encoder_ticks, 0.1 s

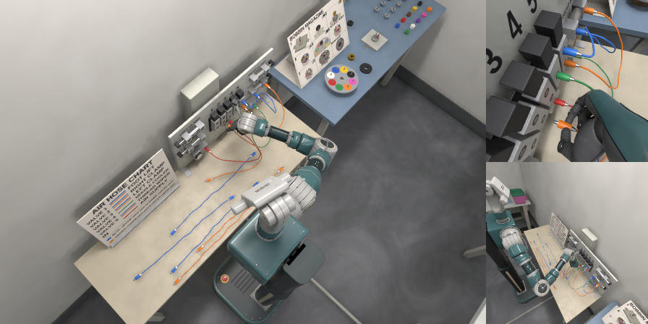R joints 10 56 -16 111 39 -83 133, 513 -329 175, 47 44 -76, -1 -86 -51, 1, tips 18 35 106, 19 56 108, 6 46 63, -10 43 56, -22 42 51. Torso joints 784. Base. Camera -30 269 1702, 23 -31 -92, -73 -68 4
2167,2683,1867,3310,2488,1098,3556,1,18,35,106,19,56,108,6,46,63,-10,43,56,-22,42,51,784,0,0,2048

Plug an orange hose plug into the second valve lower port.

2185,2670,1856,3298,2480,1093,3552,0,20,46,100,21,46,102,6,45,62,-10,42,56,-21,41,51,784,0,0,2048
